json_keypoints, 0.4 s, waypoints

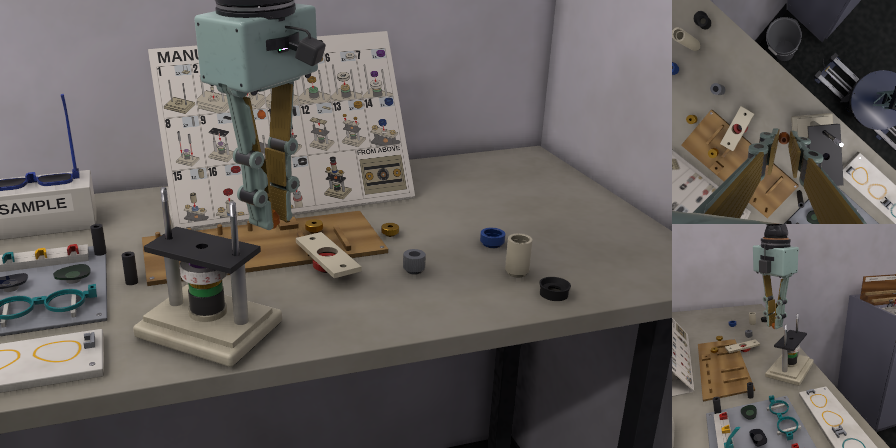R 740 291 153, 2 0 -100, -99 -12 -2, 20. Base. Camera 194 -435 547, 61 67 -42, 74 -67 -1
{"arm": {"points": [737.4, 291.9, 273.0, 759.7, 293.8, 153.4, 719.9, 288.9, 152.7]}, "base": [0.0, 0.0, 0.000]}

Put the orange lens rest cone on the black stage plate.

{"arm": {"points": [656.5, 309.9, 285.1, 666.8, 311.1, 165.1, 646.9, 309.5, 165.0]}, "base": [-0.1, 0.2, 0.000]}
